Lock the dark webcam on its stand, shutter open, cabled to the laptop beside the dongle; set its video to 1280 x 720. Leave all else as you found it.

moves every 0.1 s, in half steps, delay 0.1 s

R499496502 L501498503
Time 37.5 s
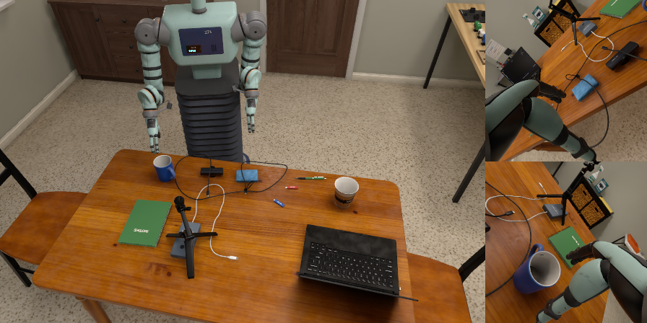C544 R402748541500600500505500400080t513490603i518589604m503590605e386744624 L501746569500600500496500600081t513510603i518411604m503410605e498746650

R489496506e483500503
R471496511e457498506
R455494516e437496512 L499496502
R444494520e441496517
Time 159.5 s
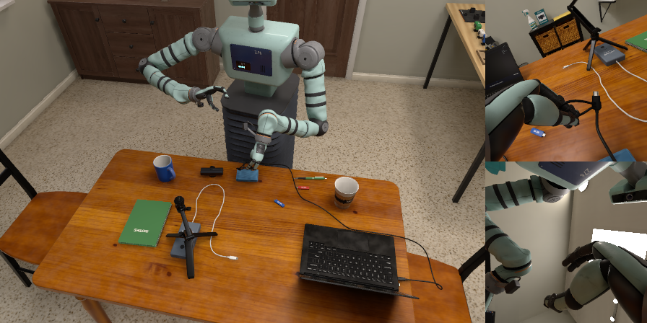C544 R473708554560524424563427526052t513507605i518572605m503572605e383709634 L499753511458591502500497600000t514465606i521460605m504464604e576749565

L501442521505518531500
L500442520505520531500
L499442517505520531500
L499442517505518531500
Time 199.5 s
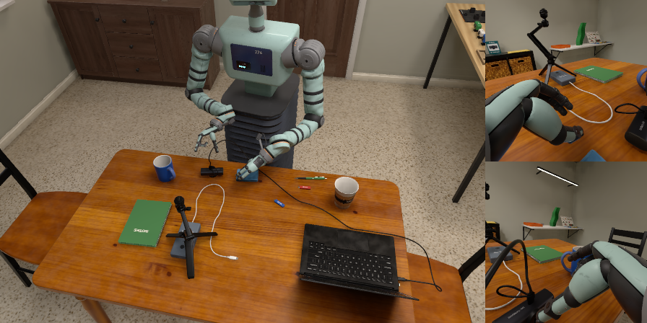C544 R452763545499565424410466472060t513490603i513589604m505537564e430752645 L489768514432572515538516591029t513482604i518441605m503440605e574755584

hold
R496494503497496501500t500501500i500499500
R488486507492490503500
R477476511486482502500t500502501i500498501 L497494501499498497500t500501500i500498500m500498500
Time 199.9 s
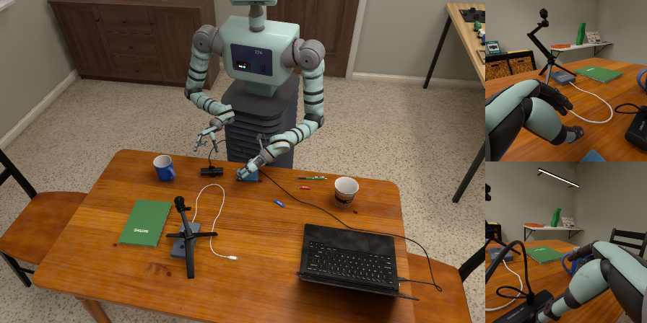C544 R451762545501563422412464469059t513491603i513588604m505537562e426751646 L489768514432572516538516591029t513482604i518441605m503440605e574755584

R469470514479476501500 L488488501499494488500e493500488
R464468516476474504500t500503501i500497501 L482480500499492479500t500503500i500496500m500496500e486498474
R464466516476474504500 L477474498499490473500t500503500e471496469
R464464516476472504500t500503501i500497501 L475470497499486469500t500504500i500496500m500496500e460494463
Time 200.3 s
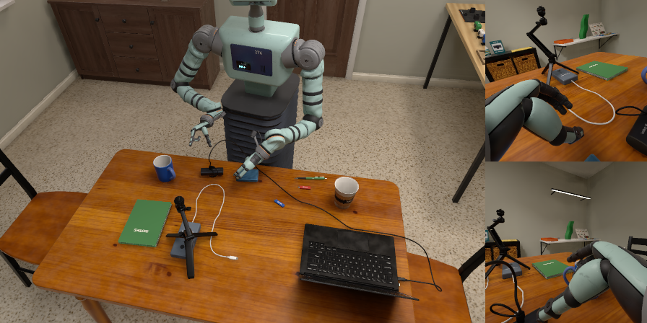C544 R444755548516550415419457460055t513493604i513585605m505537562e408741651 L486765513442581512535512593034t512484604i518437605m503437605e570754579

R466464517476472504500t500508502i500493502m500500499 L472470498499484469500t500504500i500497500m500497500e453490458
R466466517476472504500t500504500i500496500m501500500 L472470498499484469500t500504500i500497500m500497500e449488454
R465466514476472504500t500503501i500497501m500500499 L473470496499486469500t500504500i500496500m500496500e444484454
R465466514477472502500t500496499i500504499m500500501 L475470497500486467500t500504500e440480454
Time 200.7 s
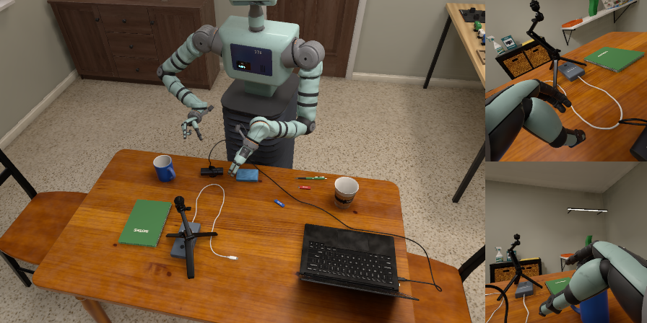C544 R435746552535534413432445451047t513498606i513579607m505537562e394726656 L480759512465593505524504597044t512489604i518432605m503432605e559752570

R465466514477472502500t500501499i500502498 L472468498500486467500t500505500i500495500m500496500e434476456
R467466513476472504500t500501499 L470470499497486468500i500497500e429472462
R467464513476472504500t500502499i500498499 L463474503497486468500t500504500i500496500m500496500e421466470
R465464512475472502500t500503500i500496500 L449478509499486469500e413458473
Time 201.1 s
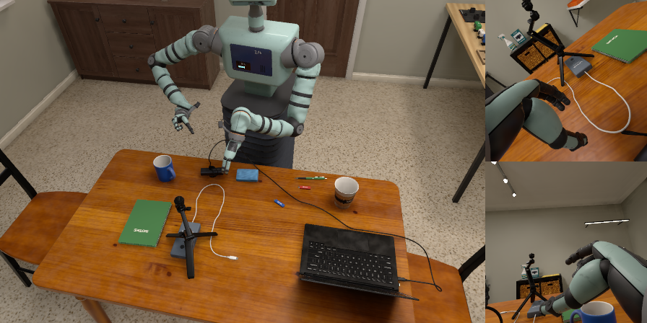C544 R428739555553520418445434449046t513499604i513580605m505537563e387713657 L472753512488599501513500599053t512493604i518428605m503428605e544746562

R467466513475472502500t500505500i500495500 L425484522499486469500e407448472
R467464513476472504500i500494500 L409488530498488471500e400434473
R467464513476472504500t500504500 L404490535499488473500e397422478
R470466512477474502500t500504500i500497500 L412502541500490476500e407418487
